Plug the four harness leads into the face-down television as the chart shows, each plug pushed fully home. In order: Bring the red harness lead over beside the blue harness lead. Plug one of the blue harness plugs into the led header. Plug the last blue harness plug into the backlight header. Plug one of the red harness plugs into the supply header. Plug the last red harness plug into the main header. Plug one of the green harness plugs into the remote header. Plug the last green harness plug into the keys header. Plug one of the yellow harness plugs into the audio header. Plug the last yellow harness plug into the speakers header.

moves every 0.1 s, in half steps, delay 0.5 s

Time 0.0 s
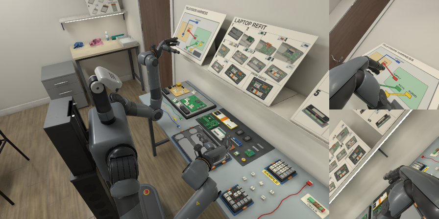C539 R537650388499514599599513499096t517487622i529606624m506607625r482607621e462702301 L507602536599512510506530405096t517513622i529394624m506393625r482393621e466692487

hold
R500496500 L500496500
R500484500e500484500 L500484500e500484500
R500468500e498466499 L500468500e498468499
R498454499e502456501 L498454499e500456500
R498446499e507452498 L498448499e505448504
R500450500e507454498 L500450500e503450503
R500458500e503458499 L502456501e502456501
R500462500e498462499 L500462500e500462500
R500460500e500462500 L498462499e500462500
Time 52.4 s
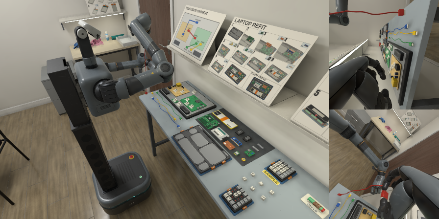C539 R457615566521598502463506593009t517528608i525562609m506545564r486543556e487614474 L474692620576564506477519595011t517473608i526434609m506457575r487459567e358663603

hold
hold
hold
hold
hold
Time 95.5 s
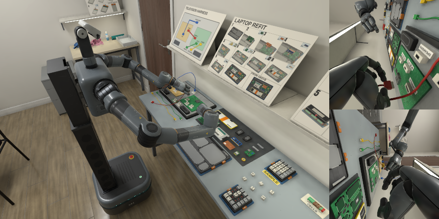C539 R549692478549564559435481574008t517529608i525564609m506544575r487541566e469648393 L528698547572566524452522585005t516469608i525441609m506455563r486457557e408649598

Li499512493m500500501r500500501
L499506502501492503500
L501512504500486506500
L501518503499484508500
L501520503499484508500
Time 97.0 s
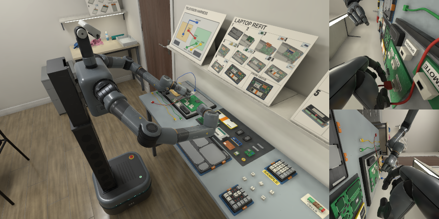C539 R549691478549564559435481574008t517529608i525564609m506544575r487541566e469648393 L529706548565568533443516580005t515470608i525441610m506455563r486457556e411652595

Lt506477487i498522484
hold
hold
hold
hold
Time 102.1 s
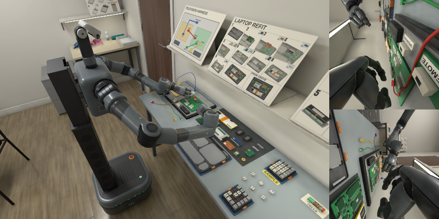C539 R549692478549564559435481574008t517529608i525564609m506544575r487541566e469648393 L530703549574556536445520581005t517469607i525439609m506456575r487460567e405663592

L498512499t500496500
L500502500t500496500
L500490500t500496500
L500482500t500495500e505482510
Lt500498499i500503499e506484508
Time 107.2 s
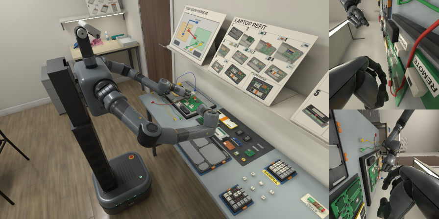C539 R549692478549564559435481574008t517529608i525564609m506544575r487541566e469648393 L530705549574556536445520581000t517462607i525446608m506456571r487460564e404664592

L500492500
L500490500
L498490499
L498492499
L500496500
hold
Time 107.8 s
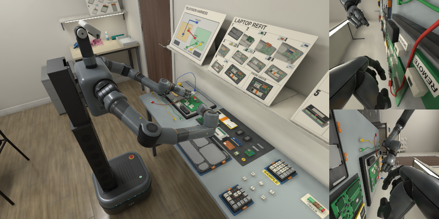C539 R549692478549564559435481574008t517529608i525564609m506544575r487541566e469648393 L530705549574556536445520581009t517472608i525436609m506456575r487460567e404664592

hold
Lt500499500i500501500
Lt500495500i499505500
L500498500
Li499505500
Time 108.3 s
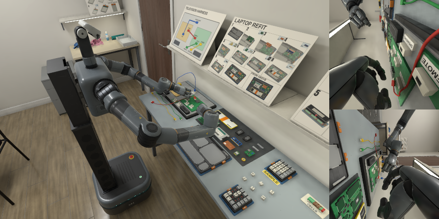C539 R549692478549564559435481574008t517529608i525564609m506544575r487541566e469648393 L530703549574556536445520581009t517472608i526436609m506456575r487460567e405662593

Lt500498500i499505500
L500500500t500498500i499505500
Lt500497500i499505500
Lt500496500i499505500
Lt500496500
Lt500496500
L500502500t500496500
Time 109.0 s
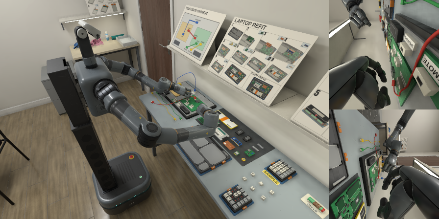C539 R549692478549564559435481574008t517529608i525564609m506544575r487541566e469648393 L530703549574556536445520581001t517467608i525443609m506456575r487460567e405662593

L500506500t501500499i500501499
L500512500t501494496i499507495m500500498r500500499
L500520500t503487492i499513490m500500497r500500497
L500526500t504480487i499518485m500500497
L500518500t505480488i499518486m500500497r500500497
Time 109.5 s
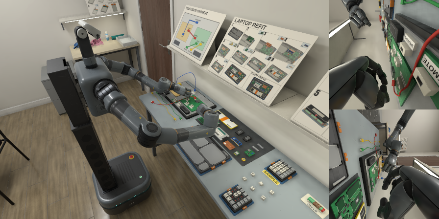C539 R549692478549564559435481574008t517529608i525564609m506544575r487541566e469648393 L530703549574556536445520581000t517462608i524449610m506456575r487460567e405662593

L497508501m500500497r500500497
L497494501t504490495i499509494m500500497r500500497
L500480500t504495498i500504497m500500497r500500497
L500480500t504494498i499506496r500499499
L500492500t505489494i499510492
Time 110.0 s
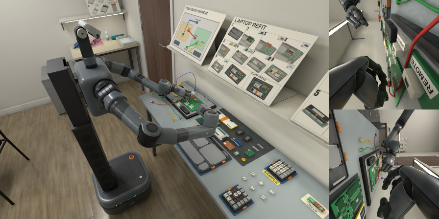C539 R549692478549564559435481574008t517529608i525564609m506544575r487541566e469648393 L530707549574556536445520581000t516459606i524452607m506456573r487460564e404666590

Lt505488494m500500499r500499499
Lt504490495i499509494r500499499
Li499509494
Lt504492496i499507495
Lt504493497m500500501r500500501
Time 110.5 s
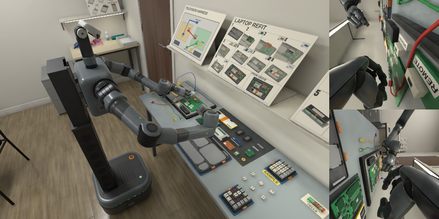C539 R549692478549564559435481574008t517529608i525564609m506544575r487541566e469648393 L530705549574556536445520581000t515457606i524452608m506456568r487460560e404664591

Lt504493496
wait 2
Lt504491495i499508494
Lt505490494i499510493
Lm500500499
Lt505490495i500509494
Lt504492496i499508495
hold
Lt504494497i499506496m500500501
Li500505496
Li499506496r500500501
Lt504492496i499508494
Lt504490495i499509493r500501500
Li499509494r500500499
Lt504491495
Lt504493496i499507495
Lt504495498i499506497
Lt504494497i499506496r500500501
hold
Lt504496498i500505497m500500501
Lt504495498
Lt504494497i500506496
hold
Lt504495497i500505496
Lt504494497
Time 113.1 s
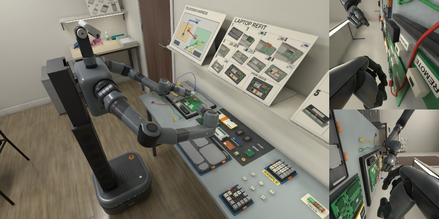C539 R549692478549564559435481574008t517529608i525564609m506544575r487541566e469648393 L530705549574556536445520581000t515457606i524452608m506456569r487458561e405664592

Lt504493496i500507495
Lt504489494i499510493m500500499
Lr500500499
Lt504493496i499507495
Lt504498499i500502498r500501500
Lt504497499i500503498m500500501r500501501
Lt505490495i499509494r500500501
Lt505485491i499514489m500500499r500499499
Lt504490494i499510493
Lt504500500i500501499m500500499r500500499
Lt504501502i500499501m500500502r500501502
Lt505493497i500506496m500500503
Lt505486492i499513491m500500501r500500501
Lt504491495i499508494m500500499r500499499
Lt503500500i500500499m500500499
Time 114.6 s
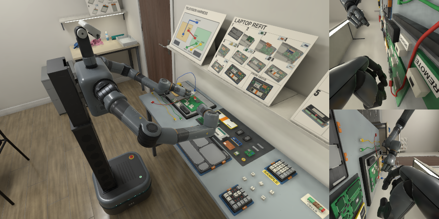C539 R549692478549564559435481574008t517529608i525564609m506544575r487541566e469648393 L530705549574556536445520581000t514455605i524453607m506456568r487458560e405664592

Lt503503502i500497501m500500502r500501502
Lt505493496i500507495
Lt506481488i499517486m500500499r500501500
Lt505484490i499515489m500500497r500500497
Lt504497499i500504498r500499498
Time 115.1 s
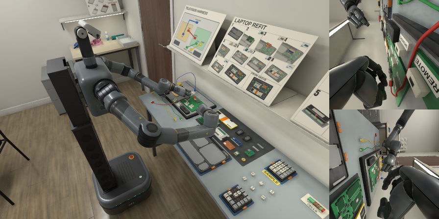C539 R549692478549564559435481574008t517529608i525564609m506544575r487541566e469648393 L530705549574556536445520581000t514456606i524452608m506456569r487458561e405664592

Lt504505504i501495503m500500501r500499501
Lm500500504r500500504
Lt504503502m500500505r500501504
Lt504500500i500501499r500501503
Lt504498499i500503498m500500501r500500501
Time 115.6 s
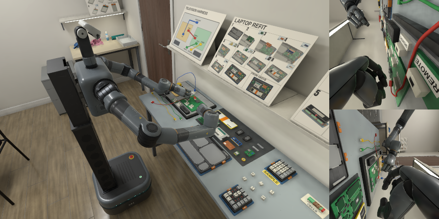C539 R549692478549564559435481574008t517529608i525564609m506544575r487541566e469648393 L530705549574556536445520581000t513452604i524455605m506456568r487460561e405664592

Lt504497499i500503498m500500499r500500499
Lt504500500i500501500
Lt503502501i500498501m500500501r500500501
hold
Lt504500501i500500499m500500502
Lt504494497i499507496m500500499r500500499
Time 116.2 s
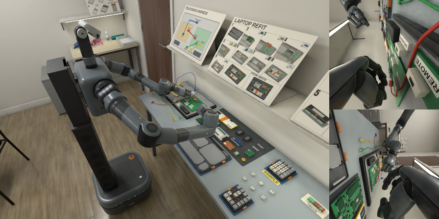C539 R549692478549564559435481574008t517529608i525564609m506544575r487541566e469648393 L530705549574556536445520581000t514455606i524451608m506456572r487460564e405664592

Li499506496m500500498r500500498
Lt503501500i500499500
Lt503503501i500498501m500500501r500500501
hold
Lt505490494i499510493m500500499r500499500
Lt505488494i499511492m500500497r500500497
Lt504493497i500506496m500500497r500500497
Lt503503502i500497501m500500499r500500499
Lm500500502r500500502
Lt504496498i500504497
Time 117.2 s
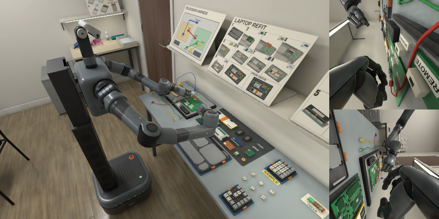C539 R549692478549564559435481574008t517529608i525564609m506544575r487541566e469648393 L530705549574556536445520581000t514457607i524451609m506456573r487460565e405664592

Lt506484490i499515489m500500499r500500499
Lm500500497r500500497
Lt504497499i500503498m500500497
Lt503504503i500497502m500500501r500500501
Lm500500503r500500503
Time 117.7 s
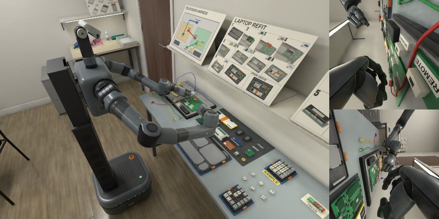C539 R549692478549564559435481574008t517529608i525564609m506544575r487541566e469648393 L530705549574556536445520581000t515457607i524450609m506456571r487459564e405664592

Lt504493497i499507496r500500502
Lt504492496m500500499r500500499
Lt503499499i500502499m500500499r500500499
Lt503502501i500498501m500500501r500500501
Li500499500m500500503r500500502
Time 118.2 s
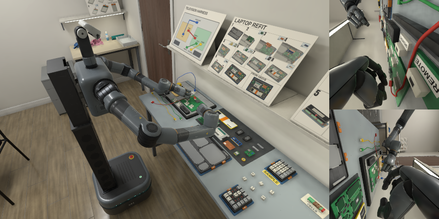C539 R549692478549564559435481574008t517529608i525564609m506544575r487541566e469648393 L530705549574556536445520581000t514457607i524450609m506456570r487459562e405664592

Lt504493497i500506496m500500502
Lt504489493i499510492m500500499r500500499
Lt503494497i499506496m500500497r500500498
Lt503498499i500502499m500500498
Lt504494497i500506496m500500499
Lt504494497i500506496m500500499
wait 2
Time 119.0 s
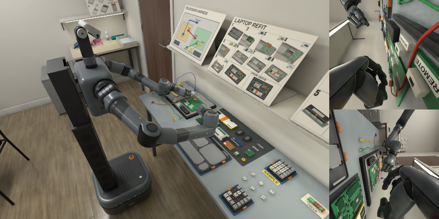C539 R549692478549564559435481574008t517529608i525564609m506544575r487541566e469648393 L530705549574556536445520581000t515456607i524451608m506456573r487459564e405664592

hold
Lr500499499
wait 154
L500494500497496501500t504497498i500503497r500501501
L498486499492492506500t503507502i501494500m500500502r500501503
L496474499485488512500t502515501i502484501m500500505r500501504
L496466499480484514500t501517502i502483501r500500504
L500470500476480515500t500513501e521456512
L504480499475478512500t501506500r500500501e516474503
L506488500472480507500t501502499e505506493
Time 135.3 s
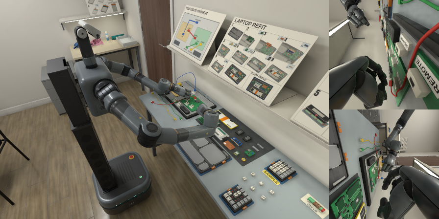C539 R549692478549564559435481574008t517529608i525564609m506544575r487541566e469648393 L530705549574557537444520581000t515456607i524451608m506456570r487459562e405664592

L509492499468482500500e491530488
L506494500468484495500
L506494502468486493500
L508494503467486493500
L508496503465488496500
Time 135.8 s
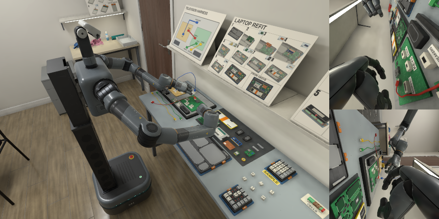C539 R549691478549564559435481574008t517529608i525564609m506544575r487541566e469648393 L529698549561572535430528566014t517475608i526433609m506456575r487460567e409654595

L508498501466490501500
L509498503466490505500
L511498504468490512500
L511500504471490517500
L513502505473490522500
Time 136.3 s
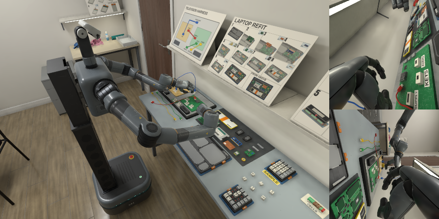C539 R549692478549564559435481574008t517529608i525564609m506544575r487541566e469648393 L531696548559579520423547542014t517475608i526432609m506456575r487460567e406664591

L513504507476490526500
L514502507479492529500
L513504507481492531500
L513504505481490529500e539446499
L513504505483488530500e539452490
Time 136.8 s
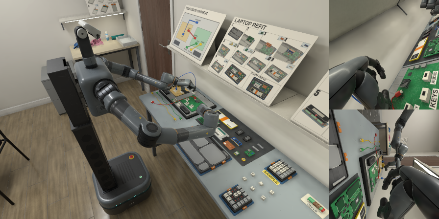C539 R549692478549564559435481574008t517529608i525564609m506544575r487541566e469648393 L534697548549587497414548516014t517475608i526432609m506456575r487460567e408663589

L514504507484488533500
L513506507484488533500
L513506507487488531500
L514506507487488531500
L515506505485486531500
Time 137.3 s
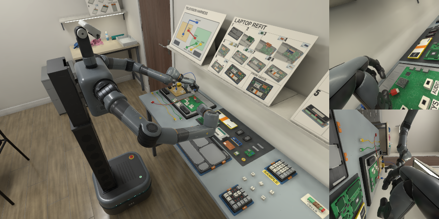C539 R549692478549564559435481574008t517529608i525564609m506544575r487541566e469648393 L537698549527595483404528502014t517475608i526432609m506456575r487460567e416652590

L513508507485486531500
L513506507486486529500
L513506505487486525500
L508506503492488518500
L501504503497492509500
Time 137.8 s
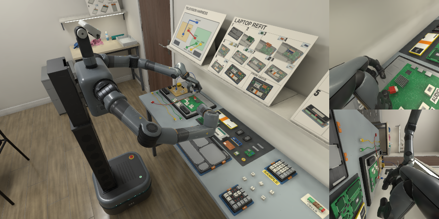C539 R549692478549564559435481574008t517529608i525564609m506544575r487541566e469648393 L540700551500596471401497489014t517475608i526432609m506456575r487460567e427644582

hold
hold
L499500502500500500500
hold
hold
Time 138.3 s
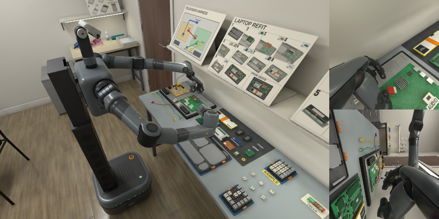C539 R549692478549564559435481574008t517529608i525564609m506544575r487541566e469648393 L542702551481588457407470479014t517475608i526432609m506456575r487460567e439638560

L499508497508500501500
L496518494515502499500
L493532491522506499500e488514528
L489540488523506500500e493510513
L494532487515504499500e497510503
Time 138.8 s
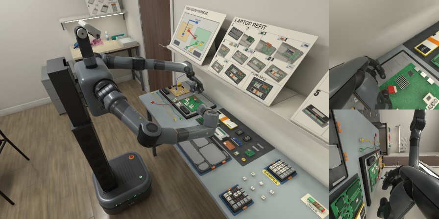C539 R549692478549564559435481574008t517529608i525564609m506544575r487541566e469648393 L542702551481588456408469478014t517475608i526432609m506456575r487460567e440637557

L496524492506502500500
L497516497
L498510499
hold
L498504499
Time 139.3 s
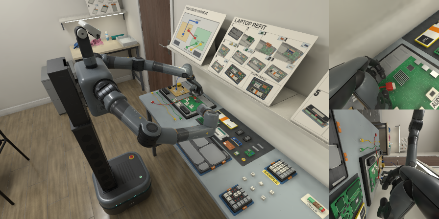C539 R549691478549564559435481574008t517529608i525564609m506544575r487541566e469648393 L541709550480593470407472476014t517475608i526432609m506456575r487460567e438640561

hold
hold
L497502501t500495500i500504501
L499500502
Li500505500
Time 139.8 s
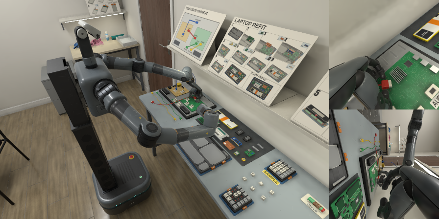C539 R549691478549564559435481574008t517529608i525564609m506544575r487541566e469648393 L540712549480594473407473476014t517475608i526433609m506456575r487460567e438642560

Lt500498500i500505500
Li500505500
Lt500499498i500503498
L498498499t501490495i499510494m500500497r500500497
L498492499501500498500t503481491i499516489
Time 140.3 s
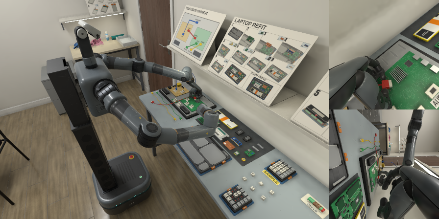C539 R549692478549564559435481574008t517529608i525564609m506544575r487541566e469648393 L540713549480594473407473476009t517472608i526436609m506456575r487460567e438642560

L499484502504504495500t504480491i499517489m500500497r500500497
L499476502507508492500t504478489i499520488m500500497r500500497
L500466500513514488500m500500497r500500497
L500462500519520483500m500500497r500500497
L497466497519524481500m500500497r500500497
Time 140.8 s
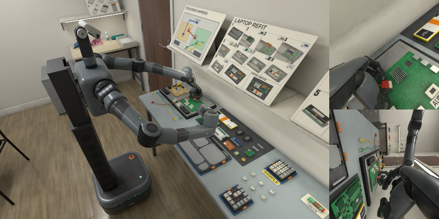C539 R549692478549564559435481574008t517529608i525564609m506544575r487541566e469648393 L540712549479594473407473476006t517470607i525440608m506456574r487460566e438642560

L495474496519524481500
L492484497519522481500t504478488i499520486m500500497r500499498
L489492496520522479500
L487496493520522479500
L487496493518522479500m500499498r500499498e479498531
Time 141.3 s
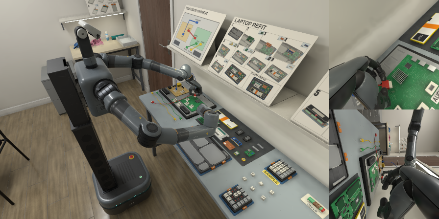C539 R549692478549564559435481574008t517529608i525564609m506544575r487541566e469648393 L541705549487598485402484484005t517470608i525440609m506456569r487460561e435639571

L487496493518520479500
L487496495520520479500
L489498496522522480500
L488498498520522479500
L487498495519522481500
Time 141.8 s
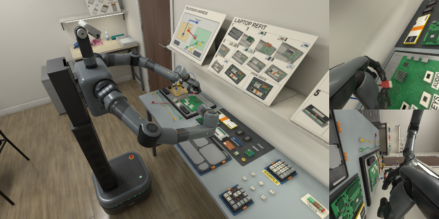C539 R549692478549564559435481574008t517529608i525564609m506544575r487541566e469648393 L539701549505600506400505505005t517469608i525440609m506456565r487459558e429638582

L486496497521522482500
L487496495521522482500
L486498497519522481500
L486496497519524481500
L485498501521524482500
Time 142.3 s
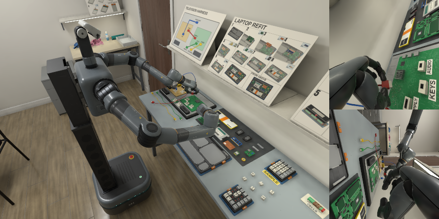C539 R549692478549564559435481574008t517529608i525564609m506544575r487541566e469648394 L537700548527594521406521528005t517469608i525440609m506455563r486458556e423640588

L485498499521524482500
L485498499520524484500
L485496499520524484500
L485498499519524481500
L487500500519526481500
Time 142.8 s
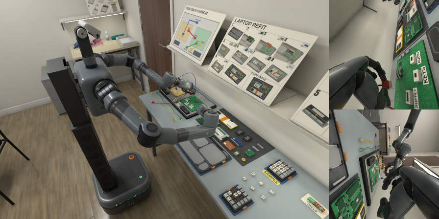C539 R549692478549564559435481574008t517529608i525564609m506544575r487541566e469648394 L534698548549582531419529552005t517469608i525440609m506455563r486458556e417645593

L489502500519524483500
L494510500519522483500
L496520499517522483500
L498518499513516486500
L499512502510508491500
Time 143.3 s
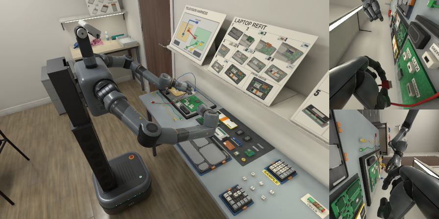C539 R549692478549564559435481574008t517529608i525564609m506544575r487541566e469647394 L530697547569565532439528574005t517469608i525440609m506455563r486458556e409651596

L499506502504504495500
hold
hold
hold
L502504501499492504500
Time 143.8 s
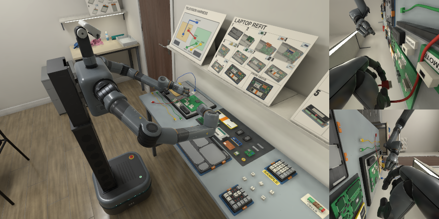C539 R549692478549564559435481574008t517529608i525564609m506544575r487541566e469647394 L529699547584548526459522589005t516469608i525440609m506455563r486458556e401666593

L501512503498486506500
L501518504496484505500e516480508
L499522502496484505500e514486503
L499520502499490504500
L500516500
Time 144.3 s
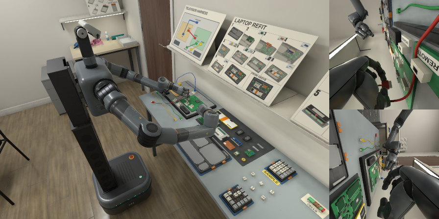C539 R549692478549564559435481574008t517529608i525564609m506544575r487541566e469647394 L529700547585547526461521589005t516469608i525440609m506455563r486458556e401667591

L499516502
L500512500
L498510499
hold
L500508500
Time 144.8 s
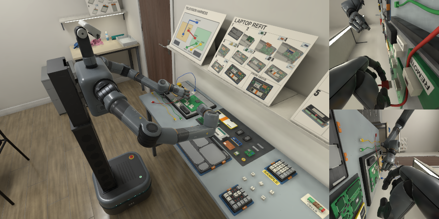C539 R549692478549564559435481574008t517529608i525564609m506544575r487541566e469648393 L529705548579551535449521584005t516469608i525440609m506455563r486458556e403666591

hold
hold
hold
L499512502
L499518502
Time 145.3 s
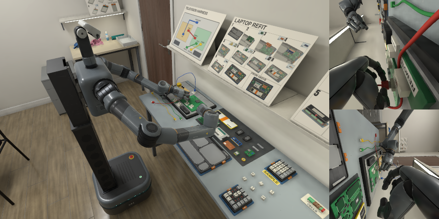C539 R549691478549564559435481574008t517529608i525564609m506544575r487541566e469648393 L529707548579550535449521584005t515469607i525440609m506455563r486458556e402668590

L499520502
L500522500
Lt508479489i498521486r500499500
L500514500
L500510500
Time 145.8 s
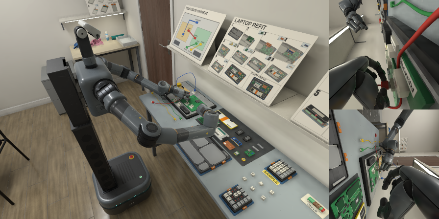C539 R549691478549564559435481574008t517529608i525564609m506544575r487541566e469648394 L529708548579550535449521584005t515469607i525440609m506455563r486458556e402668590

L500506500
L500504500
hold
hold
Rt500496500i500504500 Lt505489495i499512493
